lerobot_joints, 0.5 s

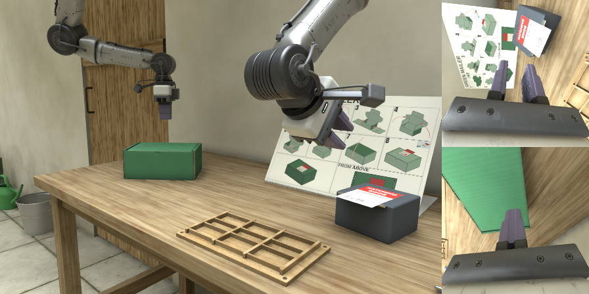R joints -18 31 -96 108 -22 -79 1, -130 -92 190, 0 0 -100, -99 -14 0, 0. L joints 38 37 -82 64 54 -107 -96, 349 414 211, -62 55 -56, 42 -37 -83, 24. Torso joints 712. Base. Camera 938 347 291, -96 -22 -18, -22 97 0
{"right_j1.pos": -18.2, "right_j2.pos": 31.2, "right_j3.pos": -95.7, "right_j4.pos": 108.1, "right_j5.pos": -21.6, "right_j6.pos": -79.3, "right_j7.pos": 1.0, "right_grip.pos": 0, "left_j1.pos": 37.8, "left_j2.pos": 37.1, "left_j3.pos": -81.6, "left_j4.pos": 63.8, "left_j5.pos": 53.6, "left_j6.pos": -107.3, "left_j7.pos": -95.7, "left_grip.pos": 26, "t1.pos": 712.0, "forward.pos": 0.0, "left.pos": 0.0, "turn_left.pos": 0.0}

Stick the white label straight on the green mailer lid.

{"right_j1.pos": -19.4, "right_j2.pos": 32.8, "right_j3.pos": -96.5, "right_j4.pos": 115.4, "right_j5.pos": -23.1, "right_j6.pos": -85.0, "right_j7.pos": -0.4, "right_grip.pos": 0, "left_j1.pos": 38.2, "left_j2.pos": 37.8, "left_j3.pos": -81.9, "left_j4.pos": 65.2, "left_j5.pos": 54.1, "left_j6.pos": -107.8, "left_j7.pos": -95.1, "left_grip.pos": 26, "t1.pos": 674.1, "forward.pos": -0.1, "left.pos": -0.1, "turn_left.pos": 0.0}
